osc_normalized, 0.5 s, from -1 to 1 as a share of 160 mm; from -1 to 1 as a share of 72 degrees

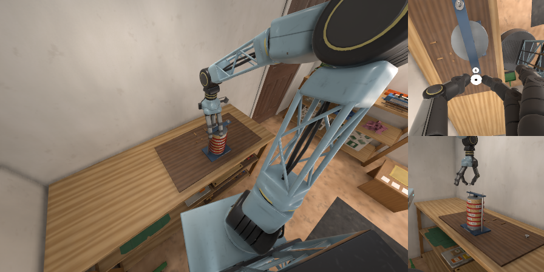R 570 -25 338, -1 0 -100, -100 -3 1, 21, tips 0 -23 175, 30 94 176, 0 22 177, -30 94 176. Head -17 48. Camera 16 181 884, 64 -20 -74, -29 -96 0

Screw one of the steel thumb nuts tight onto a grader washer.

[0.003, 0.007, -0.046, -0.009, -0.004, 0.000, 0.92, 0.000, 0.000, 0.000, 0.000, 0.000, 0.000, 0.000, 0.000, 0.000, 0.000, 0.000, 0.000, 0.000, 0.000]
